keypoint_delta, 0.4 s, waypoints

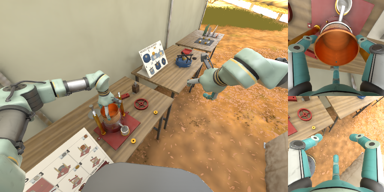R 254 317 398, 5 74 67, 99 2 -10, 80, tips 0 -48 147, 41 24 147, -41 24 147. L -219 570 457, 0 100 0, 13 0 -99, 106, tips 0 62 147, 52 -29 147, -53 -30 147. Base. Head 6 44. Camera 737, 0 70 72, 100 0 0

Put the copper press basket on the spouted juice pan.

R500500500495500501504500500t500500500i500500500m500500500 L500530500497500514501500485t500480500i470516496m530517496 B500500500 E500500
